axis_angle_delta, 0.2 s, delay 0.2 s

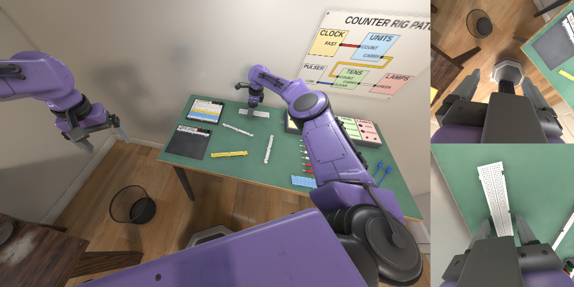R 667 -372 837, 0 0 -100, -89 46 0, 57. L 460 220 1046, 0 0 -100, 10 -100 0, 94. Camera 120 -19 1419, 55 -15 -82, -27 -96 0

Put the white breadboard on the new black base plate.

right position: 0.0 0.0 0.2; gripper: 0.0
